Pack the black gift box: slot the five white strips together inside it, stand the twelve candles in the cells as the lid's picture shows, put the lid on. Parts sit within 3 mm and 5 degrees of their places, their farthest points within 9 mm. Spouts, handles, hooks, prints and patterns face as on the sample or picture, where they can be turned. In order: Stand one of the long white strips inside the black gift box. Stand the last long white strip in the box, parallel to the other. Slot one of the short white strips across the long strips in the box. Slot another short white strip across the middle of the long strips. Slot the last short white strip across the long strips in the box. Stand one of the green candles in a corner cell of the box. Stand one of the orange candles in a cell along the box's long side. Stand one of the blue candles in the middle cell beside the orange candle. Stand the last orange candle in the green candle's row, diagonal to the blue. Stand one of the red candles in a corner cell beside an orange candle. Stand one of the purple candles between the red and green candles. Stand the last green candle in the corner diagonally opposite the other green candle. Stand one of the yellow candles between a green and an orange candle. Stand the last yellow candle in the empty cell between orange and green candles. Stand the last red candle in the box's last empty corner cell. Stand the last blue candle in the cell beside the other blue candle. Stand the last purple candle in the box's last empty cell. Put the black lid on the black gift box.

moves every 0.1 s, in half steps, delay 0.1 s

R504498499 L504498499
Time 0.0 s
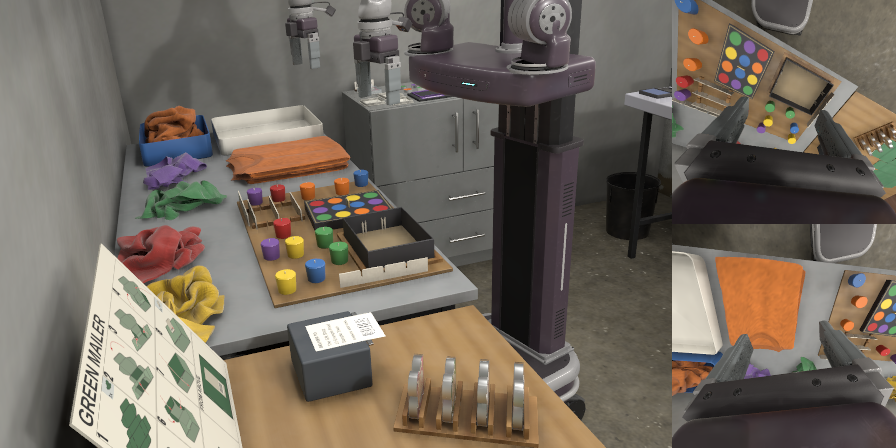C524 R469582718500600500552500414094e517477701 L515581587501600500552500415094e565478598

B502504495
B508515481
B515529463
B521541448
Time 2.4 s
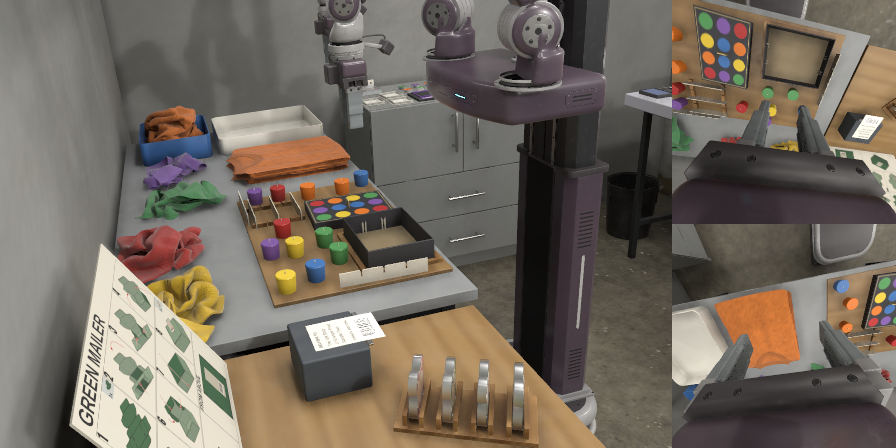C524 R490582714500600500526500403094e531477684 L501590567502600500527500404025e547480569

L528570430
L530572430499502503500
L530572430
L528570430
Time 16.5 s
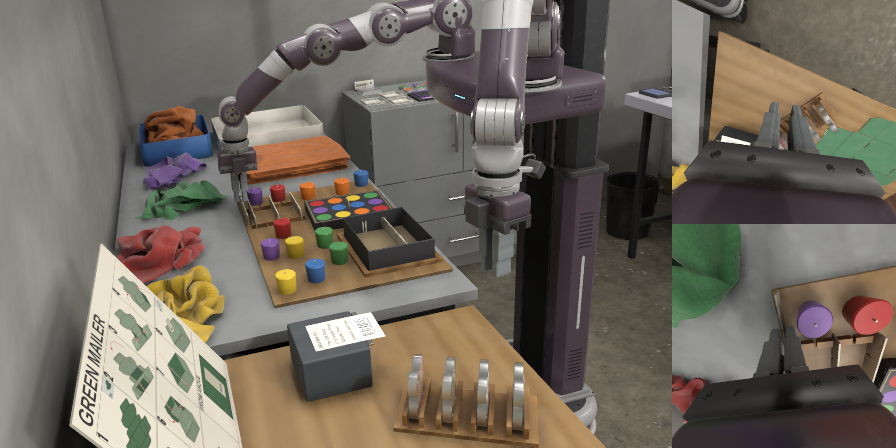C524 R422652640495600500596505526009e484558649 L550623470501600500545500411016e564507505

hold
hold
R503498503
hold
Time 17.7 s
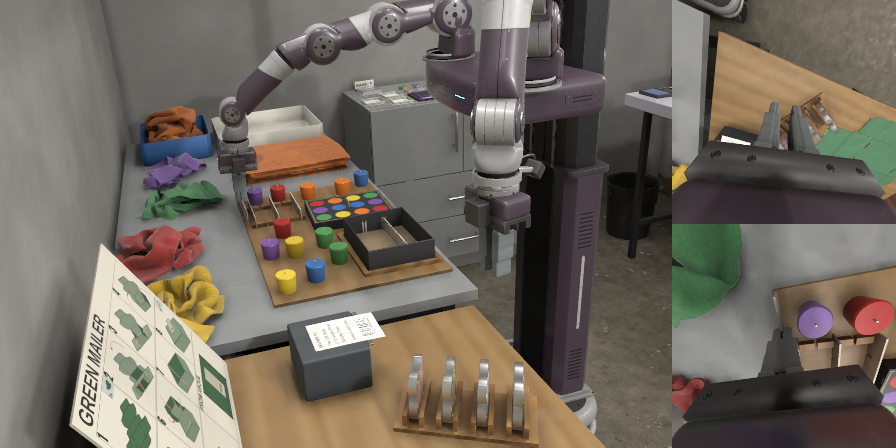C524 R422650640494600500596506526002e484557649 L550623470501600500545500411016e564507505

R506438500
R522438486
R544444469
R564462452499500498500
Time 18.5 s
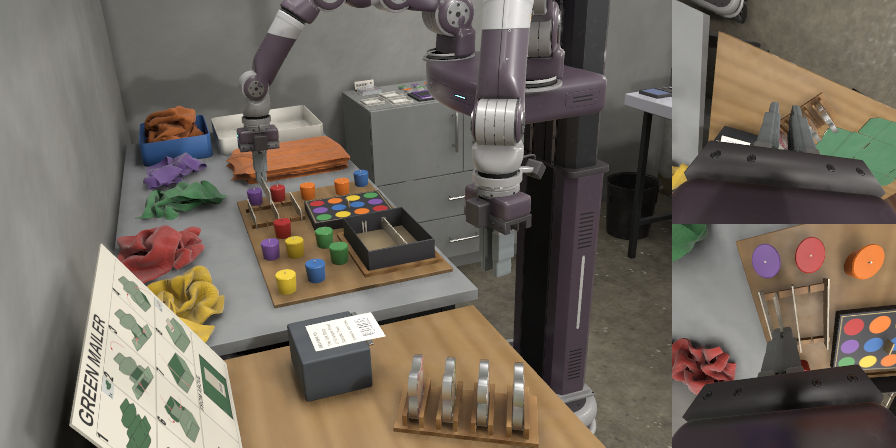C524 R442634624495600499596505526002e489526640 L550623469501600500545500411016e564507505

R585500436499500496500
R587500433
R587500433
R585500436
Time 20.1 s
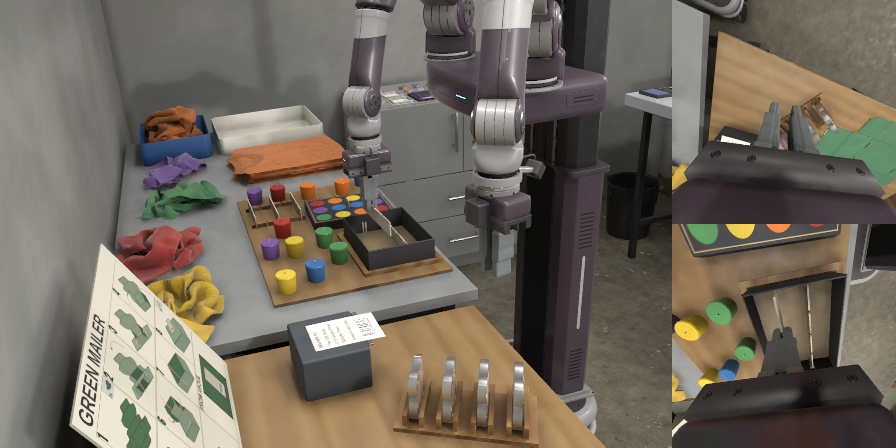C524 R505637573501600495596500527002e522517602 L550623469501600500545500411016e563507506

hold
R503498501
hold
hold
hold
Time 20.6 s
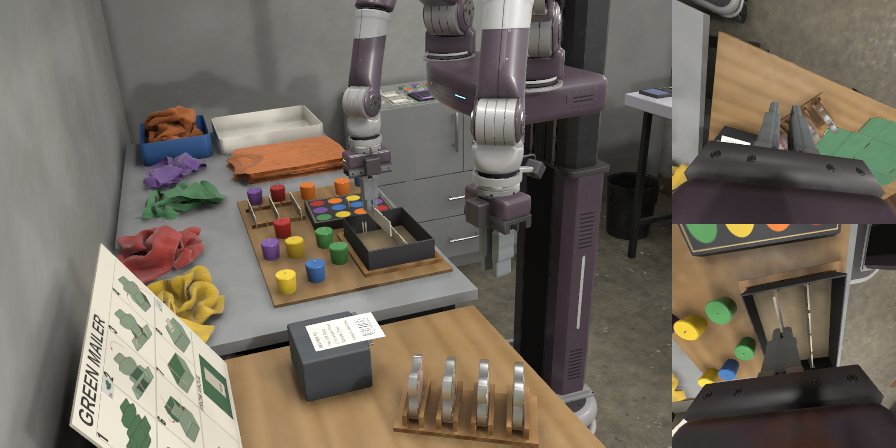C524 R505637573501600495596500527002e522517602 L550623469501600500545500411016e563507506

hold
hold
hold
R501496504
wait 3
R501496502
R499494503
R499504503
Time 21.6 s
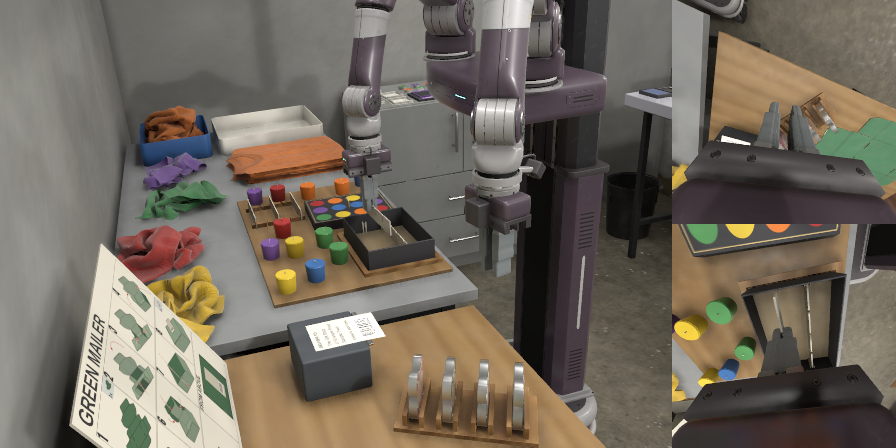C524 R505636573501600495596500527002e522517602 L550623469501600500545500411016e563507506

R501516502
R501520502
R501514502e493512487 Le499504498
R501508504
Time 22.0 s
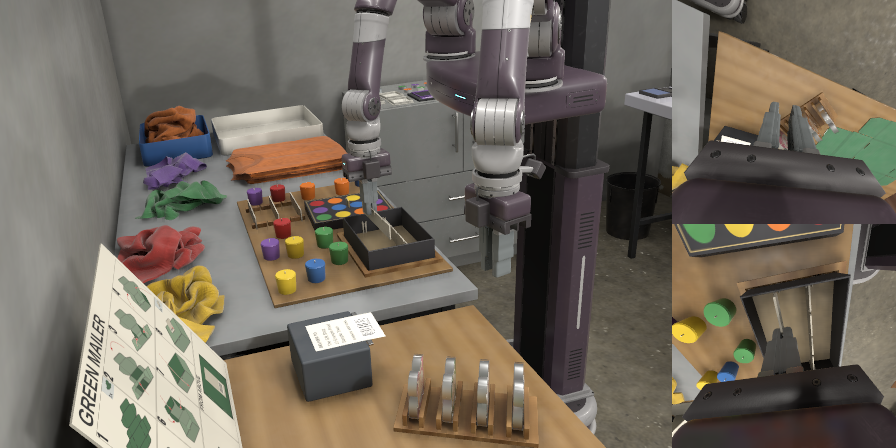C524 R505639573501600495596500527002e522519602 L550623469501600500545500411016e563507506

R500506506503500501500
R500506506505500502500
R501508504507500502500
R501510504507500502500
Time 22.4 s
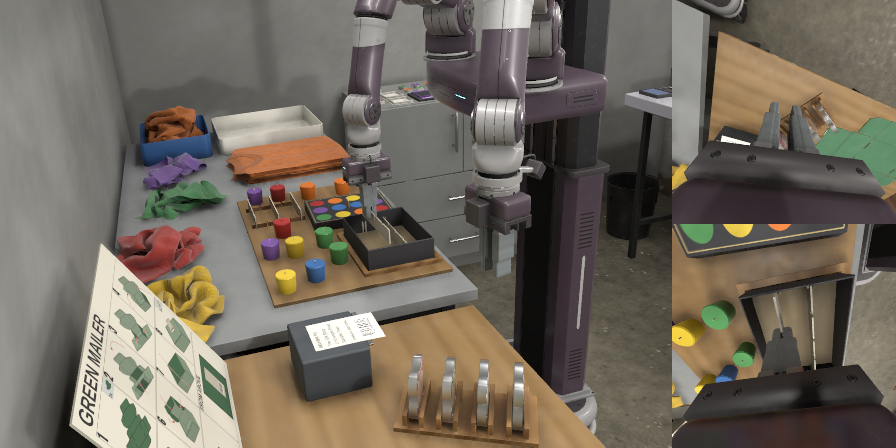C524 R504641573500600497596501527002e521520600 L550623469501600500545500411016e563507506

R501512502505500502500
R503516501
R503518503
R501522504
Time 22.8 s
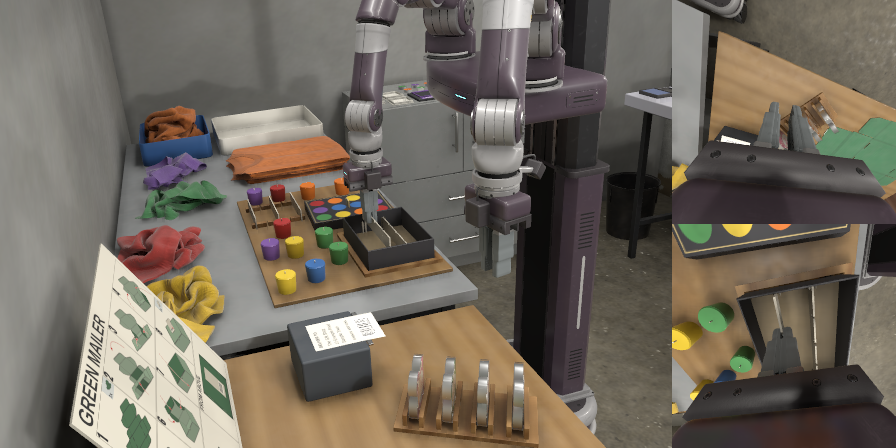C524 R505644573499600501596500527002e522524598 L550623469501600500545500411016e563507506

R501528504
R501528504502500499500
R501524504
R501516504
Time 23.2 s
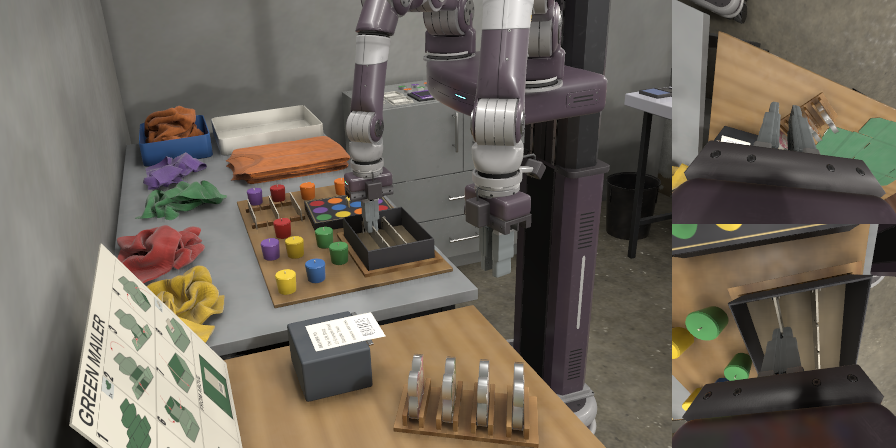C524 R505649573500600501597500526002e521529597 L550623469501600500545500411016e563507506

R501512504
hold
hold
hold
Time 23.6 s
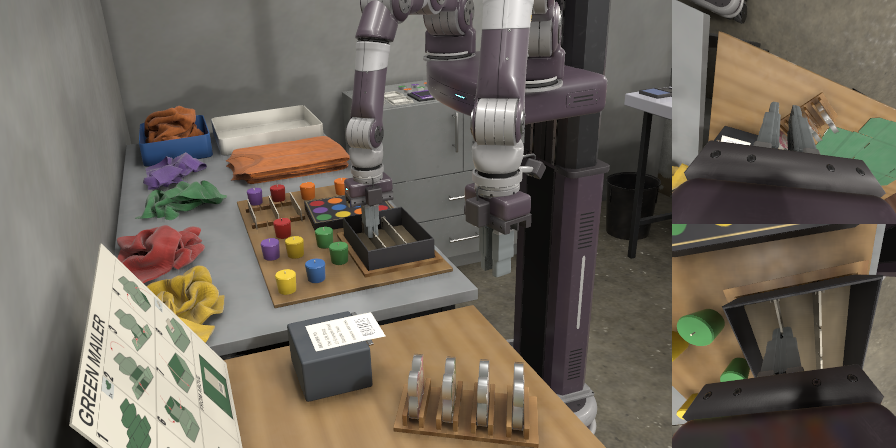C524 R505652573500600501597500526002e521531597 L550623470501600500545500411016e563507506

R501506504
R501510504
hold
hold
hold
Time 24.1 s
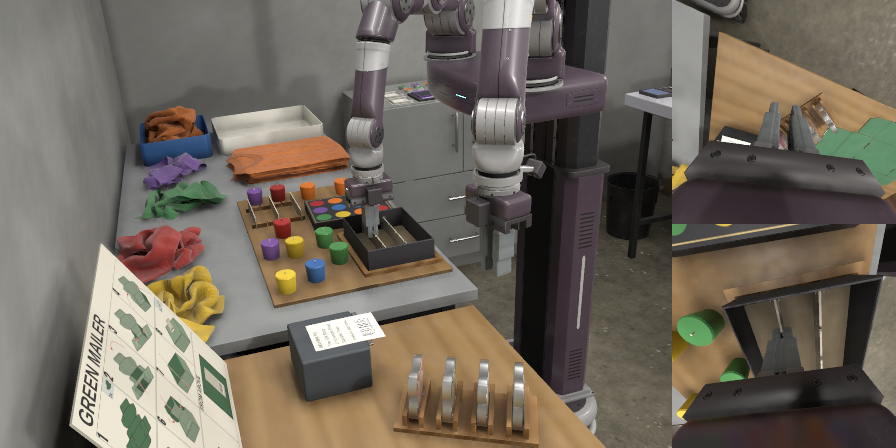C524 R505652573500600501597500526002e521531597 L551623470501600500545500411016e563507506

R501510504500500500514
hold
hold
hold
L503496503
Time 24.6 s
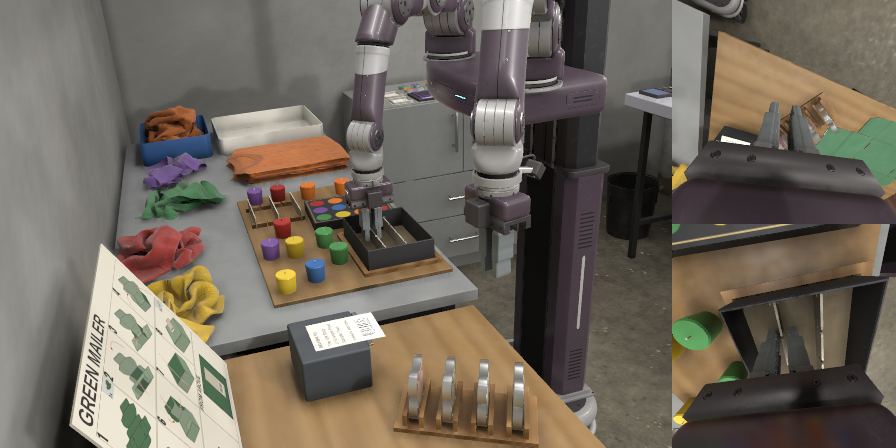C524 R505654573500600501597500526016e521533597 L550623469501600500545500411016e563507506

hold
hold
hold
R501478502500500500504
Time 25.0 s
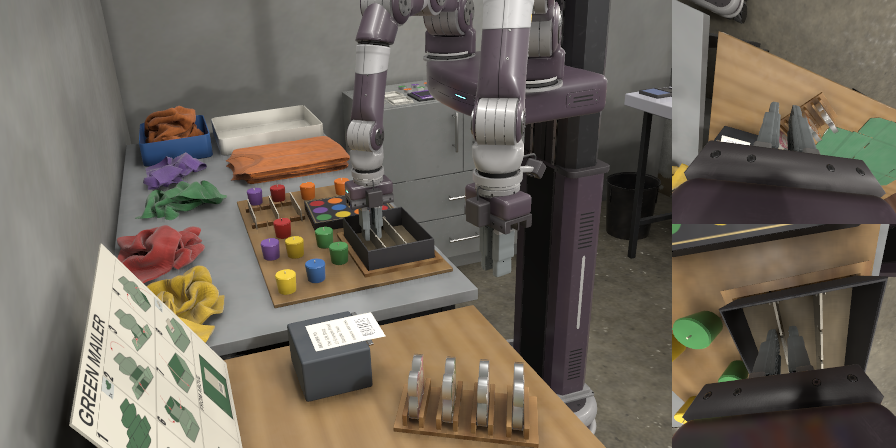C524 R505653573500600501597500526016e521532597 L551623469501600500545500411016e563507506

R497456503
R482442515
R463438528
R436456542499500498500
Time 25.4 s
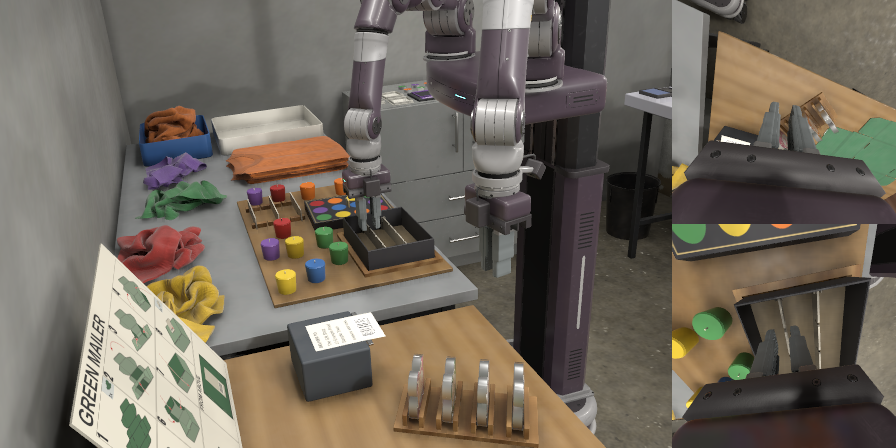C524 R503646574499600501597500526020e520525599 L550623469501600500545500411016e563507506

R417478553
R409492560500498500500
R407498561499498503500
R407498561
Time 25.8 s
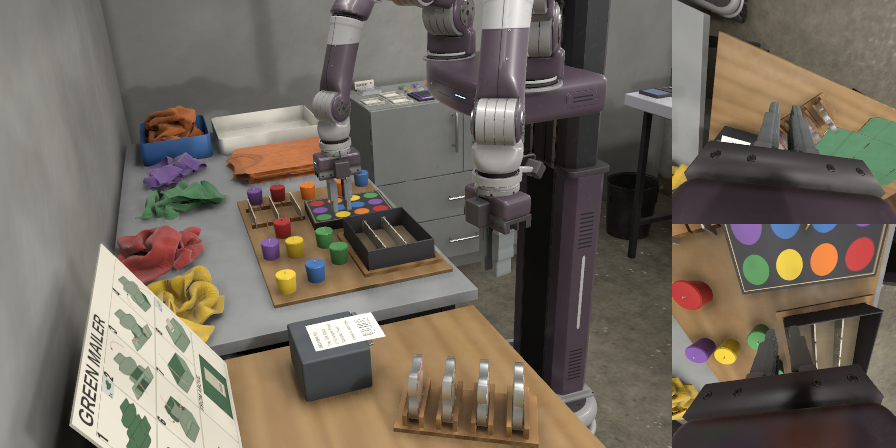C524 R486639584500600500596500527020e510521609 L550623470501600500545500411016e563507506

R407498561
R405498561501498502500
R405500561
R405500561
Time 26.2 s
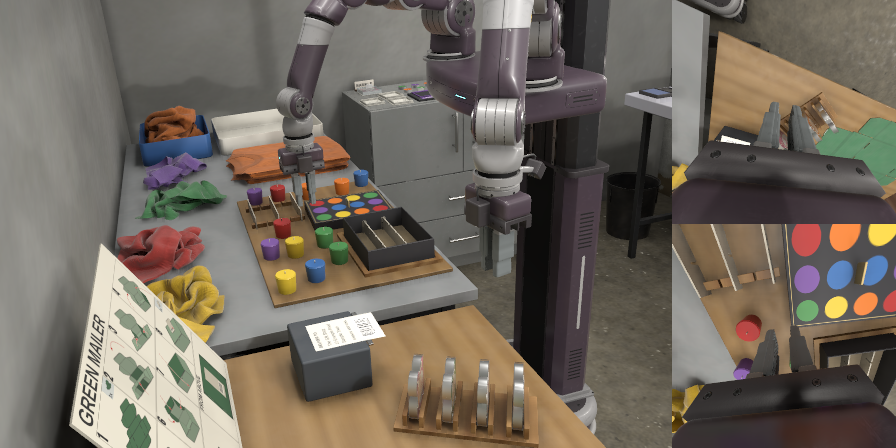C524 R466639597500600500596500527020e499525620 L550623469501600500545500411016e564507506

R407500561499500503500
R407502561
R411506559
R426510550501498504500
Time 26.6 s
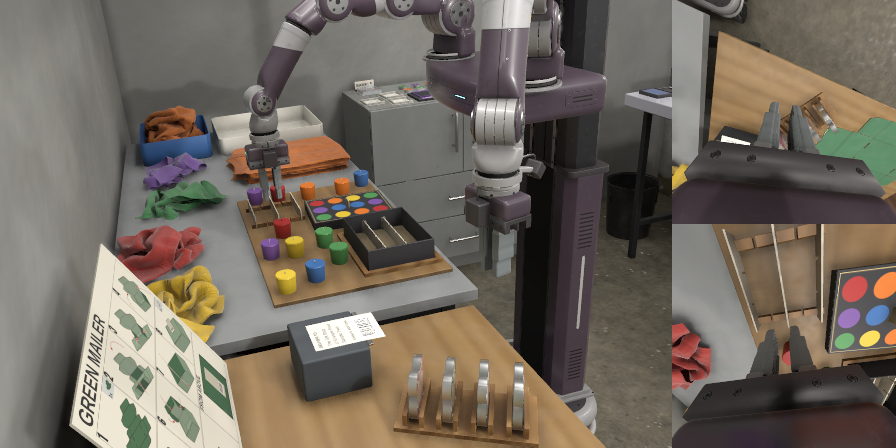C524 R445639610500600499596500528020e491533630 L550623469501600500545500411016e564507506

R449514535
R473510518
R492502507
hold
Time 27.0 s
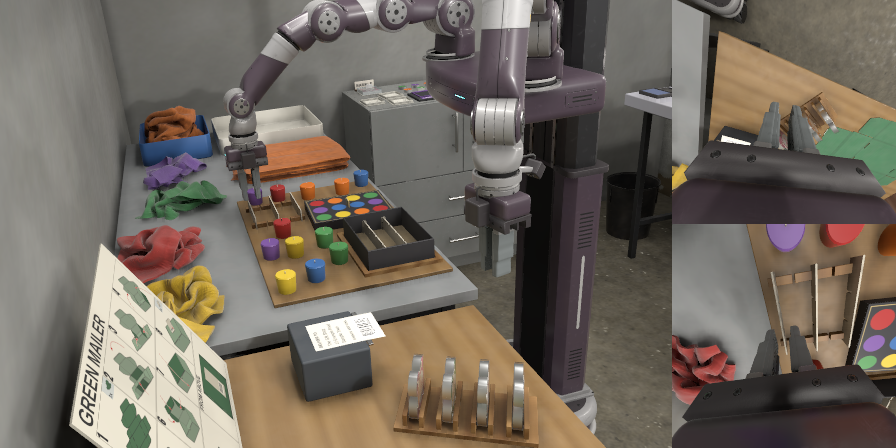C524 R433642618499600500596501529020e487543636 L550623470501600500545500411016e564507506

hold
hold
hold
hold
R498512505500504500500
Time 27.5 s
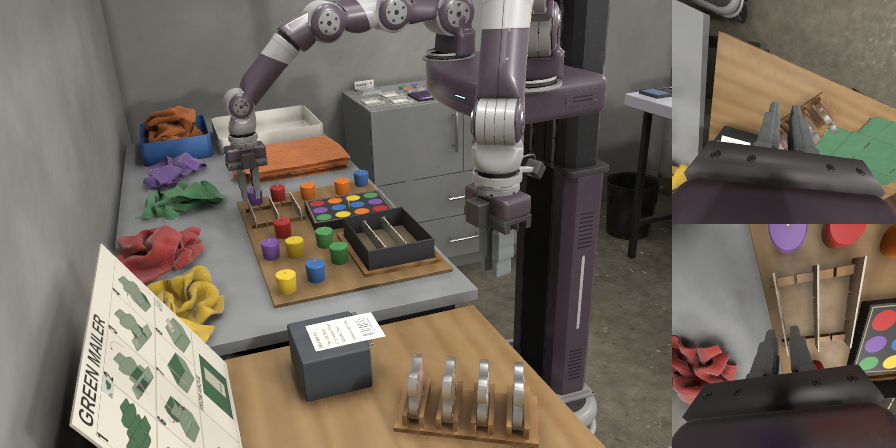C524 R433642618498600500596502529020e487543636 L550623469501600500545500411016e564507506

R496528508500506500500
R498538507
R499540504
R501532504
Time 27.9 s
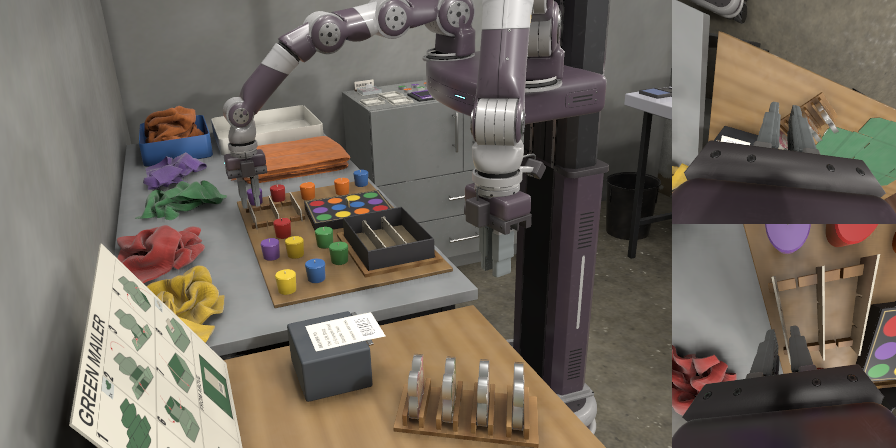C524 R432648619499600500597501526020e487549636 L550623469501600500545500411016e564507506

R501520502
R503510501
R503502501
hold
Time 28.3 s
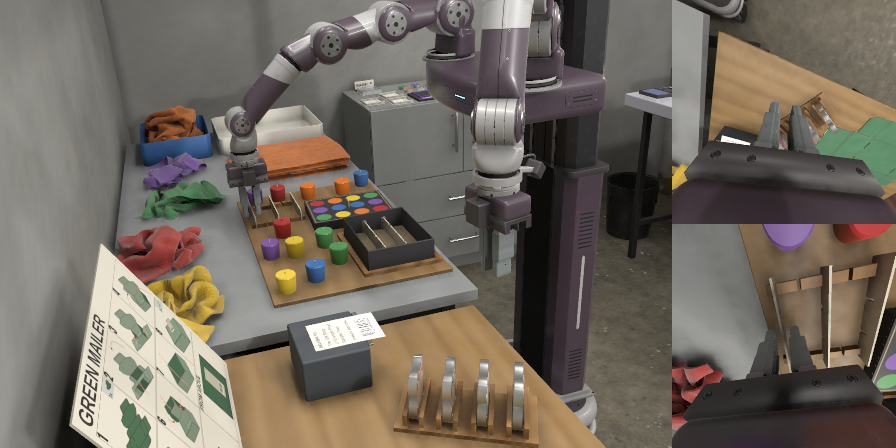C524 R432653619498600500597501526020e487555636 L550623469501600500545500411016e564507506

hold
R501498504500500500480
hold
hold
R503498501
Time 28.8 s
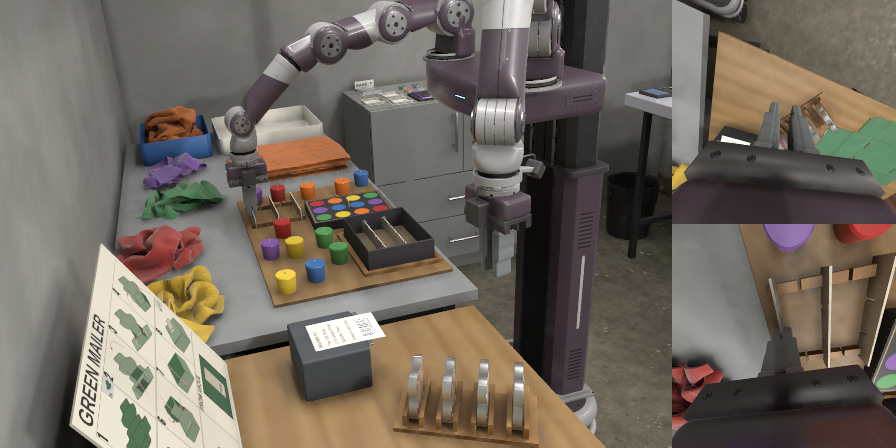C524 R432653619498600500597501526002e487555636 L550623469501600500545500411016e564507506

R503494501
R503478501
R503456501
R504432501498502501500
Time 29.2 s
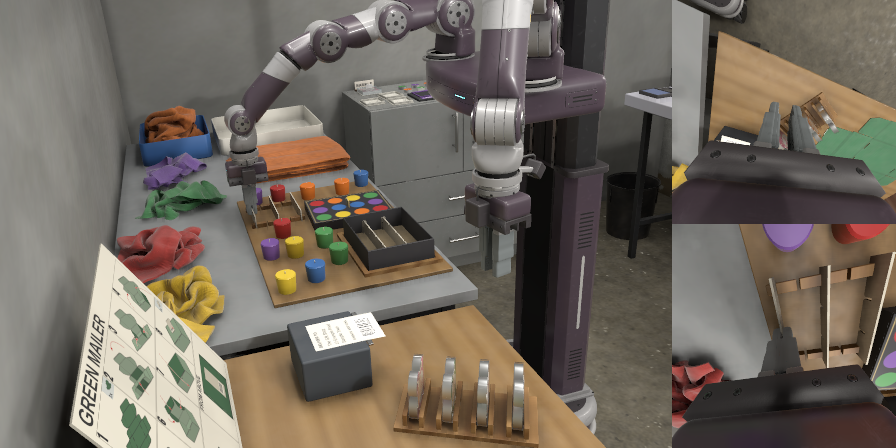C524 R432651619498600500597501526001e487553636 L550623469501600500545500411016e564507506

R512418498498508501500
R538428482500522500500
R568448465499534498500
R588470454497546499500
